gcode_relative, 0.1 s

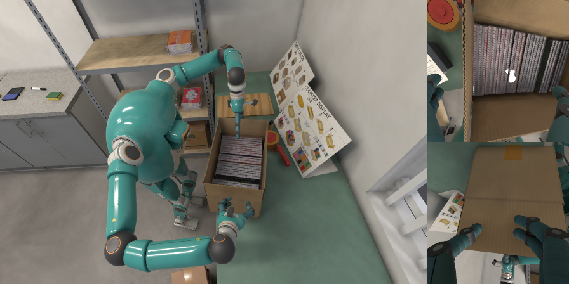R 473 -295 253, 6 81 -58, -99 -2 -13, 50, tips 0 -34 145, 12 33 147, -12 32 147. L 425 53 289, 8 -24 -97, 10 -96 25, 126, tips 0 91 134, 12 -90 136, -12 -90 136. Base. Camera 519 -613 1015, -20 60 -78, 97 22 -9

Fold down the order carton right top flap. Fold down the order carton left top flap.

T1 G91 G1 X-1.0 Y3.1 Z1.1 A0.2 B2.0 C-0.2 S50.0
T2 G91 G1 X0.2 Y0.1 Z-2.4
